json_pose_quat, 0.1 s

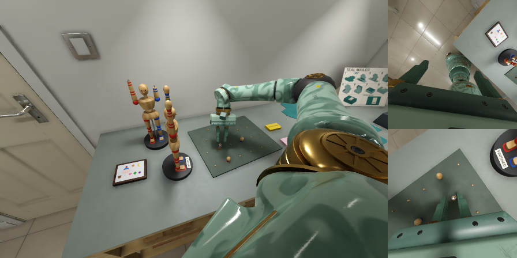R 347 -469 84, -29 30 -91, 70 71 1, 24. L 418 200 380, 0 0 -100, 0 -100 0, 110. Base. Head -46 42. Camera 135 -60 552, 52 -53 -67, -72 -70 0
{"right": {"position": [0.347, -0.469, 0.084], "rotation": [0.193, -0.371, -0.904, -0.084], "gripper": 0.024}, "left": {"position": [0.418, 0.200, 0.380], "rotation": [0.001, -1.000, 0.000, 0.001], "gripper": 0.110}, "base": [0.000, 0.000, 0.000], "head": [-0.799, 0.739]}

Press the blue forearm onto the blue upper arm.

{"right": {"position": [0.347, -0.469, 0.082]}}
